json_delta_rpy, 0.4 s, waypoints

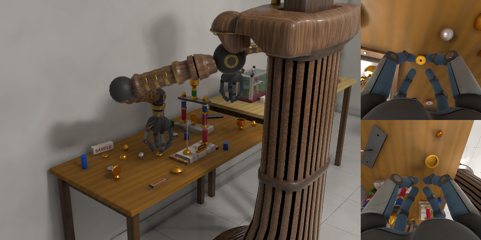R 505 -396 917, 0 0 -100, -72 69 0, 25, tips 0 -22 179, 22 0 179, 0 22 179, -22 0 179. L 579 140 766, 0 0 -100, 50 87 0, 46, tips 0 33 179, 33 0 179, 0 -33 179, -33 0 179. Base. Camera -878 1619 1713, 62 -70 -36, -75 -66 -1

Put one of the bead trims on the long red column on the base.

{"right": {"rotation": {"roll": -0.1, "pitch": 0.0, "yaw": 0.0}, "thumb": {"thumb_x": 0.0, "thumb_y": -0.1, "thumb_z": 0.0}, "index": {"index_x": 0.3, "index_y": 0.2, "index_z": 0.1}, "middle": {"middle_x": -0.2, "middle_y": 0.5, "middle_z": 0.2}, "ring": {"ring_x": -0.1, "ring_y": 0.1, "ring_z": 0.0}}, "left": {"position": {"x": 0.1, "y": 0.0, "z": -30.5}, "thumb": {"thumb_x": 0.0, "thumb_y": 0.0, "thumb_z": -0.3}, "index": {"index_x": 0.1, "index_y": 0.0, "index_z": 0.0}, "middle": {"middle_x": 0.0, "middle_y": 0.7, "middle_z": -0.2}, "ring": {"ring_x": -0.3, "ring_y": 0.0, "ring_z": -0.3}}}
